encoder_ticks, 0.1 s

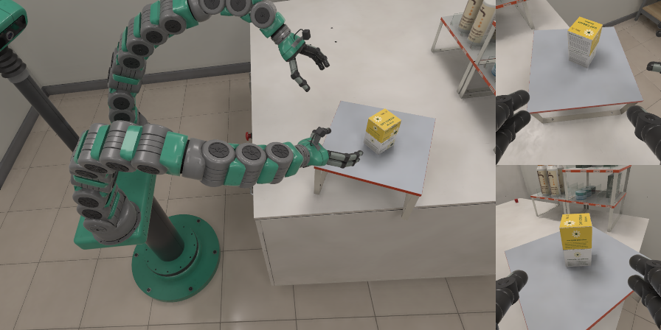R joints 6 10 9 20 66 12 -6, 850 -214 300, 80 46 -38, 50 -87 0, 105, tips 0 -62 146, 12 60 147, -12 60 147. L joints 10 11 -9 11 40 21 55, 813 24 361, 57 -41 -71, -58 -81 0, 100, tips 0 59 145, 12 -58 147, -12 -58 146. Camera 659 -831 1053, -8 61 -79, 99 -4 -13
2112,2161,2146,2279,2795,2182,1977,105,0,-62,146,12,60,147,-12,60,147,2162,2172,1942,2172,2507,2291,2671,100,0,59,145,12,-58,147,-12,-58,146

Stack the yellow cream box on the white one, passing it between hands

done
